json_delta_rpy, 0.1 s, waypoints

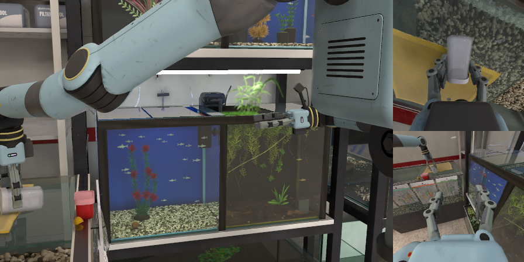R 616 4 163, 22 97 -12, 97 -22 -4, 68. L 482 669 32, 12 -1 -99, -94 -31 -11, 43. Camera -473 493 351, 95 -26 -18, -26 -97 0

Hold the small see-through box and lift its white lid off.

{"right": {"position": {"x": 0.2, "y": -0.6, "z": -0.1}, "rotation": {"roll": -0.5, "pitch": -0.5, "yaw": 0.2}}, "left": {"position": {"x": 0.2, "y": -0.2, "z": 0.5}, "rotation": {"roll": 0.0, "pitch": 0.0, "yaw": 0.9}, "grip": 0.29}}
